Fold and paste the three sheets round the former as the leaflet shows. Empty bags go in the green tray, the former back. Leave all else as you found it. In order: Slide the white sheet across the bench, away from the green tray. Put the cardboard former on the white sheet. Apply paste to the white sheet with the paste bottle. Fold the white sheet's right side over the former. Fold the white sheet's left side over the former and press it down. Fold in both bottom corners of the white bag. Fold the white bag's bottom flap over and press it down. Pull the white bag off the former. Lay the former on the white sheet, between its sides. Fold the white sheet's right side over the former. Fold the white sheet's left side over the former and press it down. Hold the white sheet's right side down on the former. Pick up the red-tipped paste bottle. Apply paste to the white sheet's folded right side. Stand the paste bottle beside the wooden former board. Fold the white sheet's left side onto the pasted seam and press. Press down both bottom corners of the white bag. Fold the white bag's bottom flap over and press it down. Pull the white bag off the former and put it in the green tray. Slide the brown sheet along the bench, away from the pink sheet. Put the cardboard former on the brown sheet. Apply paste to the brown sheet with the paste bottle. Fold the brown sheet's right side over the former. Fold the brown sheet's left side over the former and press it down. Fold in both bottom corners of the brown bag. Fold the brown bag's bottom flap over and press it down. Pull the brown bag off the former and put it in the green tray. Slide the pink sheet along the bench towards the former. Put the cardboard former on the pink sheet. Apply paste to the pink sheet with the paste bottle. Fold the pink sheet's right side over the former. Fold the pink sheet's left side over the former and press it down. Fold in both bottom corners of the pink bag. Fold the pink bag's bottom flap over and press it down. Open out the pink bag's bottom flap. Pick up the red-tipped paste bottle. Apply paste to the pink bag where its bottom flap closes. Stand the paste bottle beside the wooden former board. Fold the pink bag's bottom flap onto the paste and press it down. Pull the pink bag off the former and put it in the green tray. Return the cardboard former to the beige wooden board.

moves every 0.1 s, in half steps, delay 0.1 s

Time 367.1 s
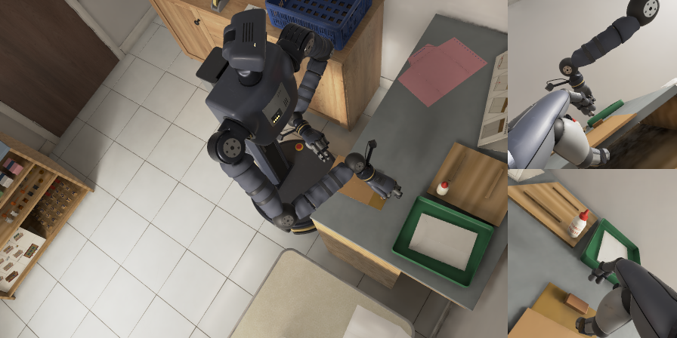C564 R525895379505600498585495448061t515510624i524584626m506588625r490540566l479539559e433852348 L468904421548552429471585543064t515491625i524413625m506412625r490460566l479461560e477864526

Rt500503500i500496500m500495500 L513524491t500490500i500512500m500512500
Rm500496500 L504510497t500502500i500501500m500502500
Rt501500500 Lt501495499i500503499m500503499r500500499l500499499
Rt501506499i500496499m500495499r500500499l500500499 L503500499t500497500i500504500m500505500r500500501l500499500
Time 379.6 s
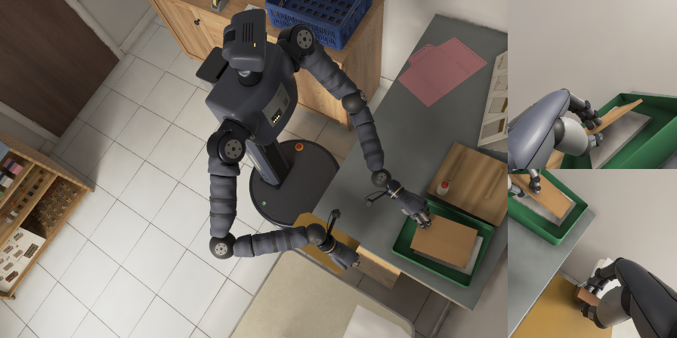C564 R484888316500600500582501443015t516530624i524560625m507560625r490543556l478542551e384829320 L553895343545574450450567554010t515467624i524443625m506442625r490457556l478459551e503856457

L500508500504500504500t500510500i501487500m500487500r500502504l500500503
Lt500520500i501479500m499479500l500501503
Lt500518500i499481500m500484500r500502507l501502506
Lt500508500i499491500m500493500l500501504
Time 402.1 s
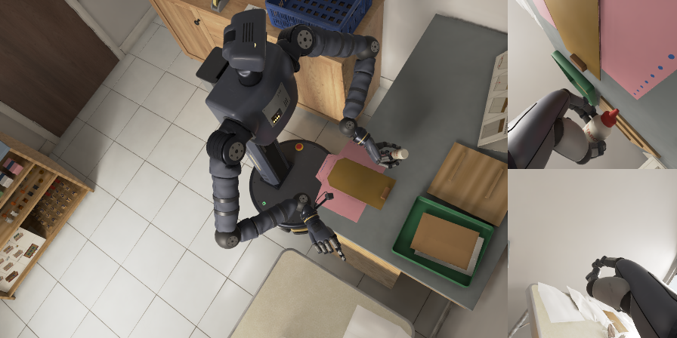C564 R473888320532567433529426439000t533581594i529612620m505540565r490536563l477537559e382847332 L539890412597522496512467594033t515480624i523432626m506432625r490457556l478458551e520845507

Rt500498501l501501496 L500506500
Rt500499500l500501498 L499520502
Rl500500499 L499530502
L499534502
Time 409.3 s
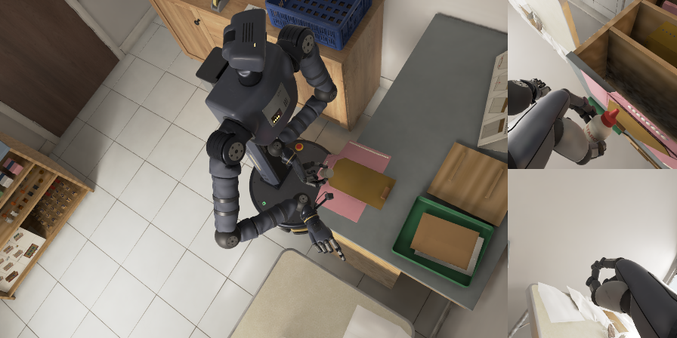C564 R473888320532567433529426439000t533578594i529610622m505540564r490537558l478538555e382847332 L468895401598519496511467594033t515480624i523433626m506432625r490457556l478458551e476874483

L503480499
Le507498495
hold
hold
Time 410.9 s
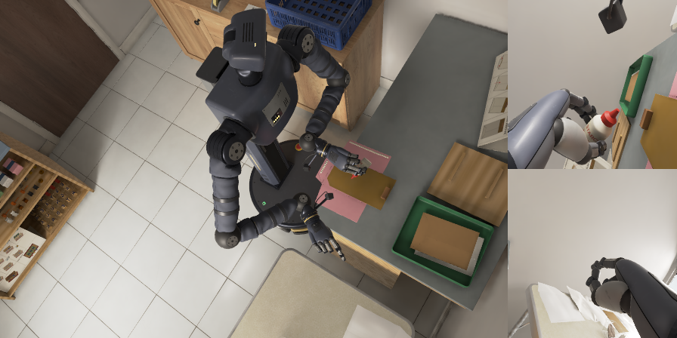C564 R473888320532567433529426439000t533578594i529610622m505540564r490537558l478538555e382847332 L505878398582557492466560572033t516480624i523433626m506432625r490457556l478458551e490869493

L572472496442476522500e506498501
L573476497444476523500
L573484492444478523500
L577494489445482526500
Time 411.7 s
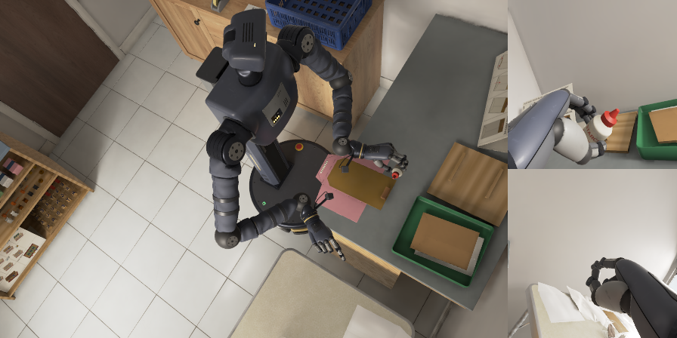C564 R473888320532567433529426439000t533578594i529610622m505540564r490537558l478538555e382847332 L539876391563566459426567495033t515480624i523433626m506432625r490457556l478458551e492869491

L588534477444488532500e505498476
L586534476444488532500e507496472
L586534476444488532500e508494466
L584534475445488530500e510494462
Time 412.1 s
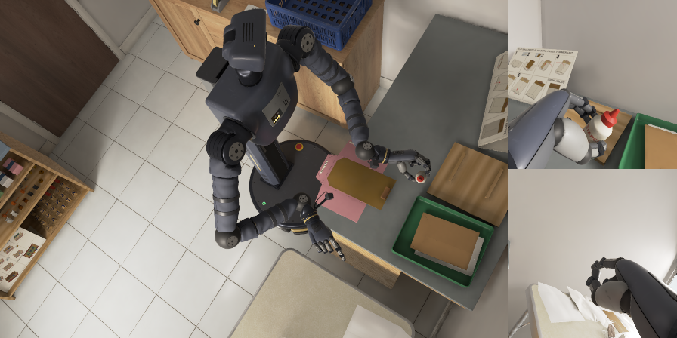C564 R473888320532567433529426439000t533578594i529610622m505540564r490537558l478538555e382847332 L561884385551555434414533461033t515480624i523433626m506432625r490457556l478458551e494868484

L576538478450490529500e509492460
L565538481458492526500e508490462
L543540486471496517500e505492469
L522542491484498510500e501496476
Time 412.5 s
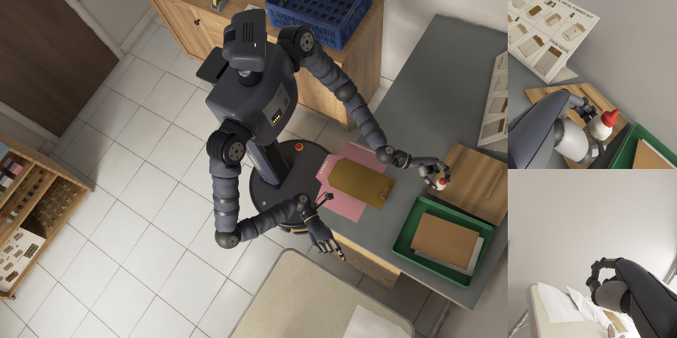C564 R473888320532567433529426439000t533578594i529610622m505540564r490537558l478538555e382847332 L575891380547541422414504450033t515480624i523433626m506432625r490457556l478458551e496866477

L508538497492498503500e499500484
L501530498
L498522499
L498514499498500499500
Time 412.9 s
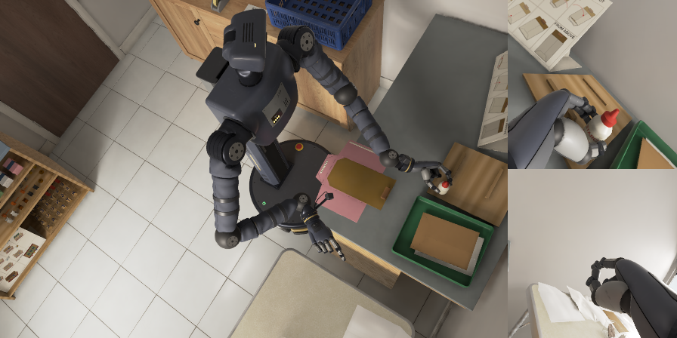C564 R473888320532567433529426439000t533578594i529610622m505540564r490537558l478538555e382847332 L577899380547538421414500449033t515480624i523433626m506432625r490457556l478458551e496866473

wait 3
Lt500490499i500504499m500505499
Lt500497500i500502500m500502500
Lt500501500i500499500m500499500
Lt500502500i500498500m500498500
L500502500t500503500i499497500m500497500
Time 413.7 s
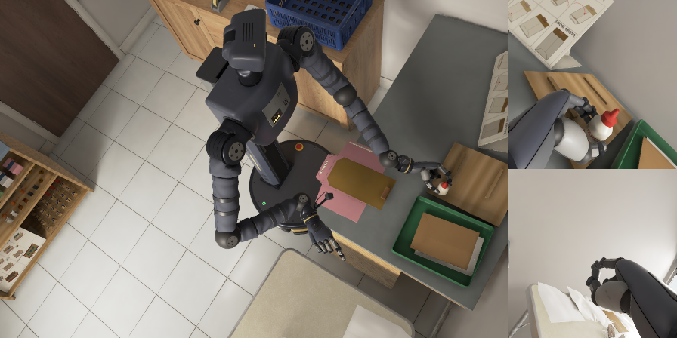C564 R473888320532567433529426439000t533578594i529610622m505540564r490537558l478538555e382847332 L576900380548537420414500449034t516481625i524432626m507432625r490457556l478458551e495866473

Lt500504500i500496500m500496500
Lt500510500i500486500m500487500r500502504l500501501
Li500485500m500486500l501502505
Lr500502507l500501504
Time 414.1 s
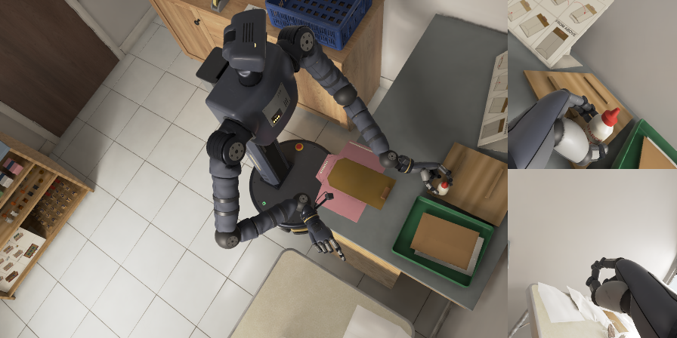C564 R473888320532567433529426439000t533578594i529610622m505540564r490537558l478538555e382847332 L576900380547537420414500449052t516488625i524422626m507422625r490458558l478459552e495866473

Lt499502500r500500504l500501503
Li500499500r500500502l500500502
Lr500500502
Ll500500502
Lr500500502
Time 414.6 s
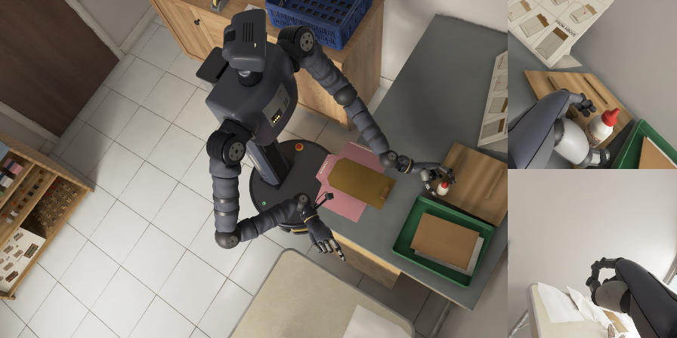C564 R473888320532567433529426439000t533578594i529610622m505540564r490537558l478538555e382847332 L576900379547537420414500449063t515492625i523414626m507415625r490459563l478460557e495866473

Lr500500502l500500502
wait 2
Lr500501501
L499498502l501501501
L496492509
L491484518
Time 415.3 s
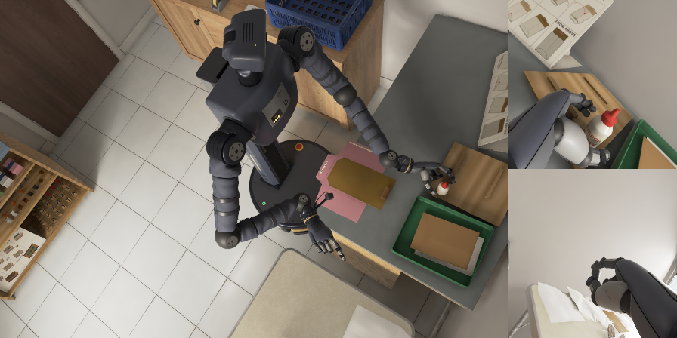C564 R473888320532567433529426439000t533578594i529610622m505540564r490537558l478538555e382847332 L576899380547537420414500449063t515492625i523414626m507415625r490460566l479461560e495866474

L483472529
L477462538
L472462542503504499500
L468466542506508496500
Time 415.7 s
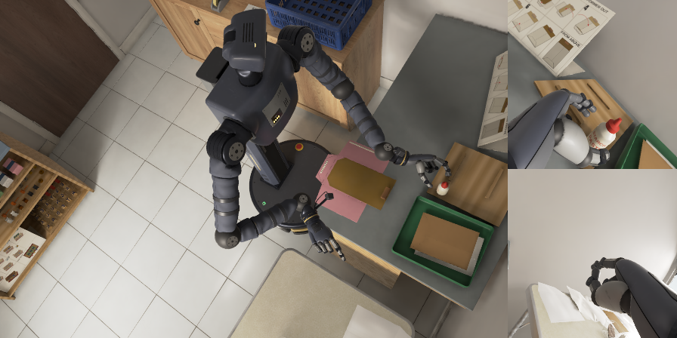C564 R473888320532567433529426439000t533578594i529610622m505540564r490537558l478538555e382847332 L571892388547538420414500450063t515492625i523414626m507415625r490460566l479461560e493869485

L456476538513514493500e499498569
L447486534521520490500e504492572
L439496532526526488500e506488572
R498502504 L434502529530530486500e508484573
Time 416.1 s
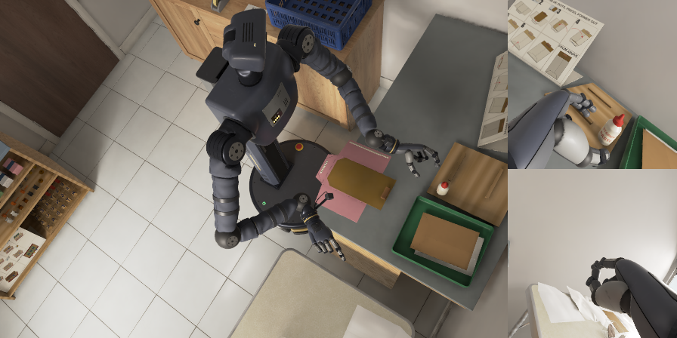C564 R473888320532567433529426439000t533578594i529610622m505540564r490537558l478538555e382847332 L559889396538547420408513463063t515492625i523414626m507415625r490460566l479461560e493867501

R486506520499492502500 L432504529530532484500e512478569
R473512540501482503500 L432506529531534487500
R462516557503474504500 L432504529531534487500
R457520568504470504500 L430504528532532485500
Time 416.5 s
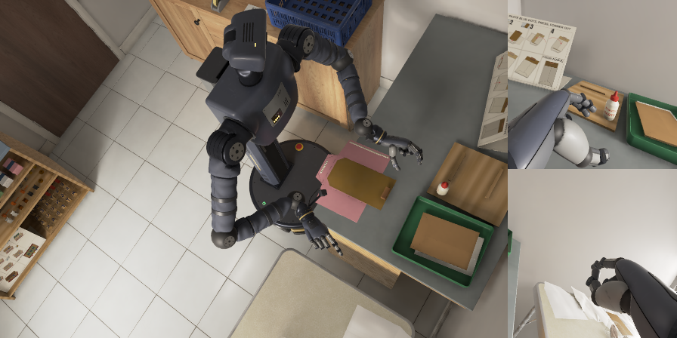C564 R469890326537568437536427442000t533578594i529610622m505540564r490537558l478538555e379846332 L546890402526561425404527489063t515492625i523414626m507415625r490460566l479461560e495863512

R453522571504468504500e461474494 L430504528532532485500e521466547
R453522572504466504500e465474494 L433504527531532487500e526464542
R453522572504466504500e466476496 L433504527531532487500e522466536
R453522572504466504500 L431504526531532487500e519470530
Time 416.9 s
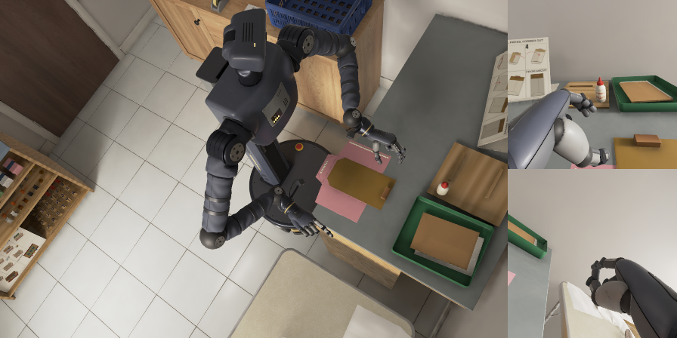C564 R459895343549571450552430451000t533578594i529610622m505540564r490537558l478538555e370841331 L530892408517576437409536519063t515492625i523414626m507415625r490460566l479461560e499856523

R453522572504466504500 L431504526531532487500e519472525
R453522572504466504500 L430506528531532487500e517474520
R454524573505468507500 L430506528531532487500e515478514
R454524573505468507500 L429506525531532487500e514482507
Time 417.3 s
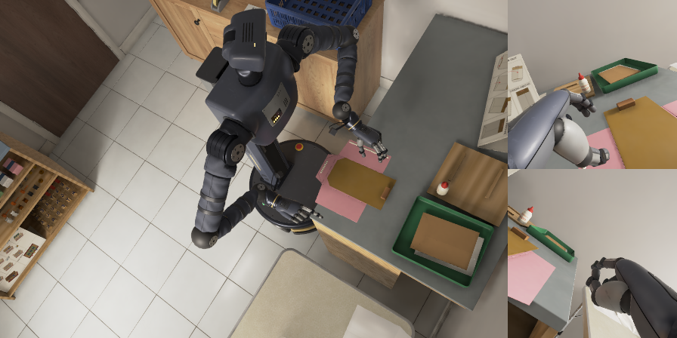C564 R447900362557575468567434466000t533578594i529610622m505540564r490537558l478538555e363836332 L512893416512589456423537553063t515492625i523414626m507415625r490460566l479461560e503849529

R455522572504466504500 L429506525531532487500e513488502
R455522567504468504500 L432504524530532486500
R461518559504472504500 L443504521526528488500
R472514546503478504500 L453504517521520493500
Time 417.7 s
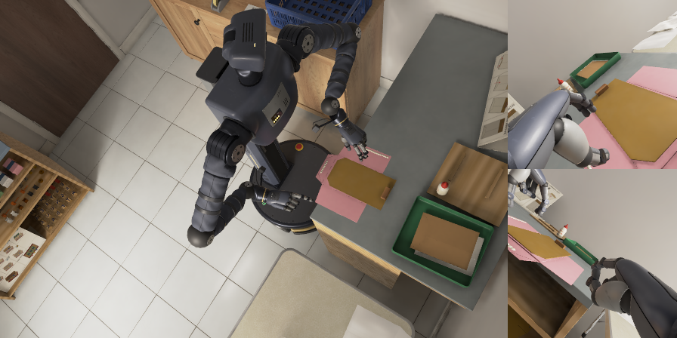C564 R439905376560578482575438479000t533578594i529610622m505540564r490537558l478538555e361835332 L499895421513595472440530574063t515492625i523414626m507415625r490460566l479461560e505848529

R485508526502488501500 L475504510512512495500
L492502503
L500500500
hold
hold
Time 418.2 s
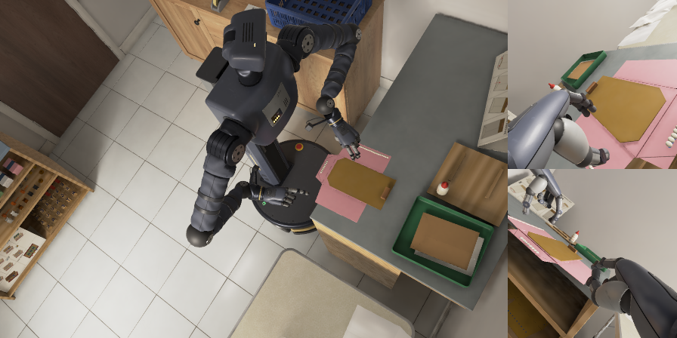C564 R436906381561579488577438484000t533578594i529610622m505540564r490537558l478538555e360835333 L494895423515596478447526580063t515492625i523414626m507415625r490460566l479461560e505848528

R500500500
Lt505497500i501497499m500499500
Lt529483499i501483497m500488501r500501506l500500501
Lt551458487i502468491m499471501r498493531l500500514
Lt550437469i502456480m498451490r494452553l492478540
Lt521427455i502463477m498451481r489408533l481436537
